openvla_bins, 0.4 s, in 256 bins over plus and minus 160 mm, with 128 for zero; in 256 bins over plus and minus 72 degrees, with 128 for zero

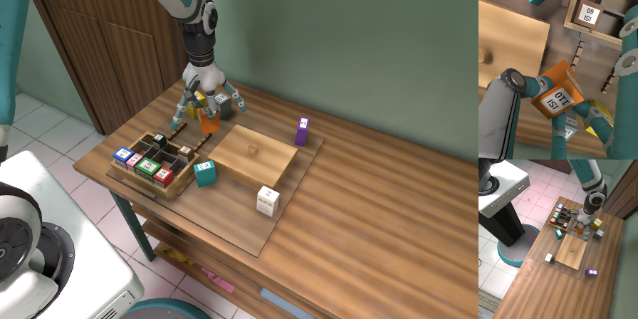R -86 -135 824, 1 66 75, -38 -69 61, 34, tips 0 -25 146, 100 -33 140, 14 21 146, -14 21 146, -93 -30 143. Base. Camera 685, -1 -67 -75

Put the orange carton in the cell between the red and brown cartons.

81 175 86 127 95 91 31 128 128 128 128 128 128 128 128 128 128 128 128 129 128 128 128 128 128
